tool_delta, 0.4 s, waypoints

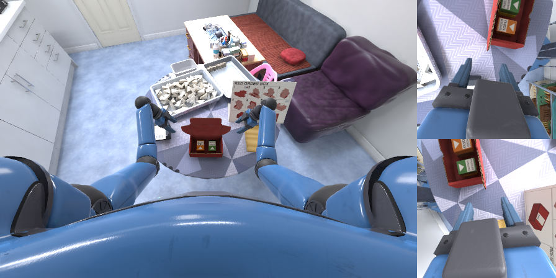R 187 720 469, -48 88 1, 1 -1 100, 64. L -215 719 472, 47 88 -1, -1 0 -100, 64. Base. Head 0 62. Camera 897, 0 88 47, 100 0 0

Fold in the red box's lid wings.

R545499536 L545501535500500500500 B500500500
